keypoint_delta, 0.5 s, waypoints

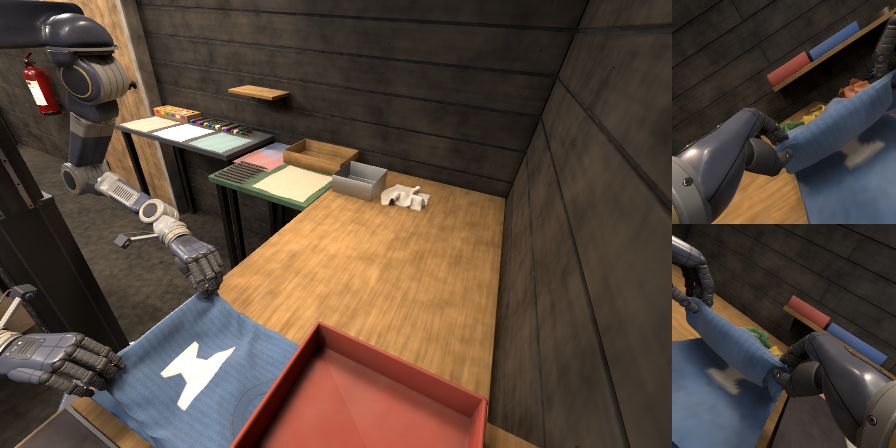R -370 529 303, 58 81 7, 81 -58 -10, 0, tips 23 45 122, 21 62 127, 4 56 125, -13 51 122, -27 53 109. L -274 529 492, 39 81 -44, -66 58 47, 2, tips 15 -42 122, 21 -59 126, 4 -59 126, -13 -52 121, -27 -53 109. Base. Camera 1469, 3 55 83, 100 -5 0

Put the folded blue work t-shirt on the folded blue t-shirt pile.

R463543516508495500507493500t496520490i499480492m501493497r500501500l500500500 L465543520508492493502497498t504478489i499517493m500510495r500500500l500500500
